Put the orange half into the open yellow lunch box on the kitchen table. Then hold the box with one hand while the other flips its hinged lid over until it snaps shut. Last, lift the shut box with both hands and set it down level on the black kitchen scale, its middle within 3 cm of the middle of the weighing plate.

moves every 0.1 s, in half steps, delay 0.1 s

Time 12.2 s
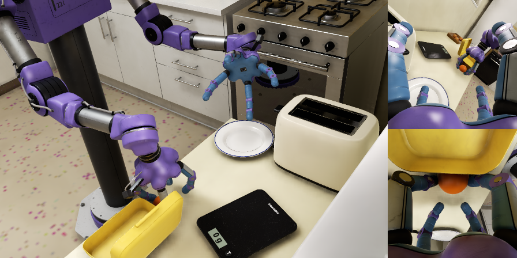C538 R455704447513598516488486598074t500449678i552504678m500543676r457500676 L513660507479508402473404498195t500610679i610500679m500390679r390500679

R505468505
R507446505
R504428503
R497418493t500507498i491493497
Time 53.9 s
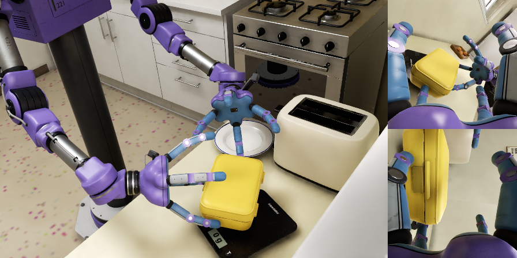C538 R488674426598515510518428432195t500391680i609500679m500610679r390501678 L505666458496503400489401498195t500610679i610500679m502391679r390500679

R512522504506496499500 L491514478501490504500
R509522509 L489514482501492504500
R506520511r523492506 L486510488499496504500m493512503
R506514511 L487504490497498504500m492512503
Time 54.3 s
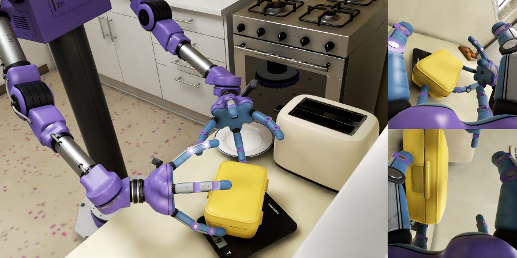C538 R489679424598515511519429433195t500390679i609500679m500610679r390500679 L507670454504509400490401491195t500610679i610500679m502392679r390500679

R506506511 L487498492m492511503
R506502511
Lm492507503
L484492498m492507503
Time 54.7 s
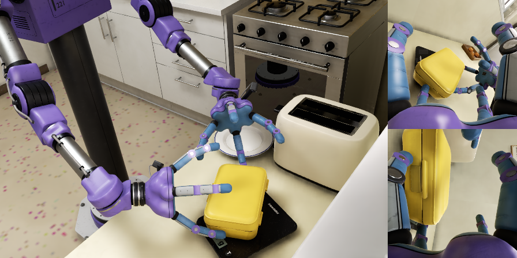C538 R489681424598515511519428433195t500390679i609500679m500610679r390501679 L507672453506512401490401488195t500610679i610500679m501394680r390500679

Lm491506502
R505500509 L488492500m491505502
R502500502507498497500r524491507 L493492505m491504501
R498498498507500497500 L498492510m492503501
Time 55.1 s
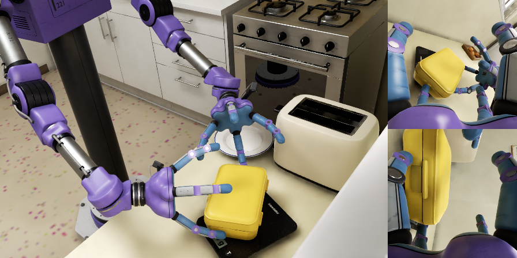C538 R489681423598515511519428433195t500390679i609500679m500610679r390500679 L508672453506512401489401487195t500610679i610500679m500394680r390500679

R496496497r521492506 L500494510m493503501
R498496498505500497500r517494504 L498492512491502505500m495503501
R504496499r512496503 L492490515491504507500m497502501
R507496497504502499500r509497502 L486488526489508508500
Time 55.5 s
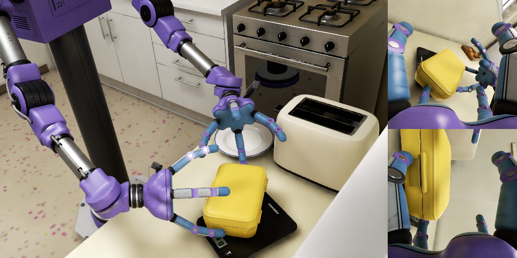C538 R488681422598515510517429432195t500390679i609500679m500610679r400495683 L509672455505510401490401489195t500610679i610500679m496392680r390500679

R509494491502506498500r505498501 L482482538484514510500m499503501
R512496486500510498500r502499500 L478480549482518511500m500503501
R513498482500510498500t500502501r497500499 L477478555480520511500m502501500
R513500480502512500500t500502501r489506497 L479478559480520511500m504497499
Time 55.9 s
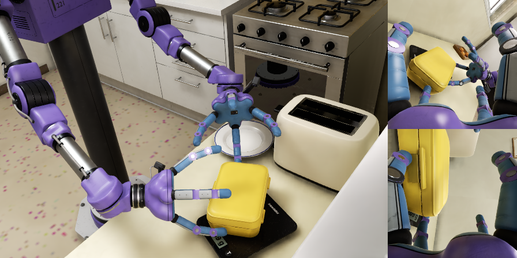C538 R490680420599514506514430430195t500389678i609500679m500610679r406493684 L505668462496503400496400497195t500610679i610500679m495394680r390500679

R511500479500512500500t500502501r487507496 L479478559480520511500m504496498
R511500481500512500500r489506496 L477480555482520511500
R511500481500510500500 L482482548484518510500m502498499
R510500485500510500500 L486486538487516508500
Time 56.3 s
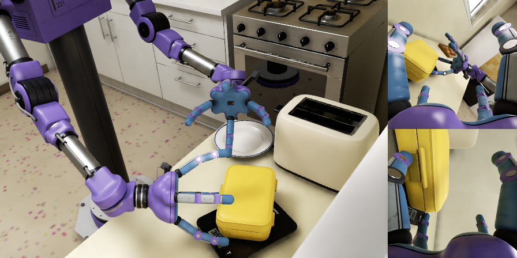C538 R493680415599514498508430429195t500390679i609500679m500610679r393500680 L500663475482488402505401511195t500610679i610500679m499391679r390500679

R508500489500508500500 L490488527491512505500
R505502493r499500500 L493494517495506503500
Rt500501500
L500500502498502500500
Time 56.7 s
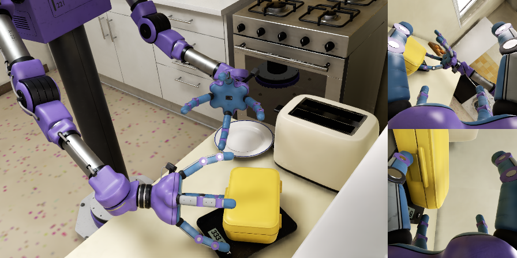C538 R494680413599514494505430429195t500391679i609500679m500610679r391500679 L498661480477483404509402516195t500610679i610500679m500390679r390500679

hold
hold
R490494502 L499500508
R477486505 L497498518
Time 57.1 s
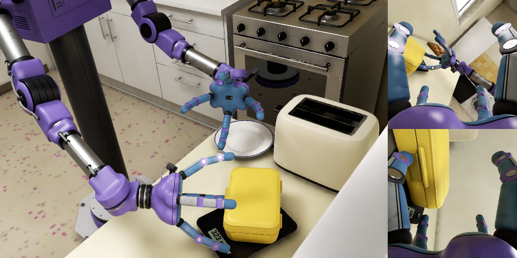C538 R494680413599514494505430429195t500391679i609500679m500610679r390500679 L498661480476482405509402516195t500610679i610500679m500390679r390500679

R462468508499498492500 L495496532
R458448510499496484500t500499500 L497492542
R472430514504500476500 L497490556
R495416521511504471500 L496488564
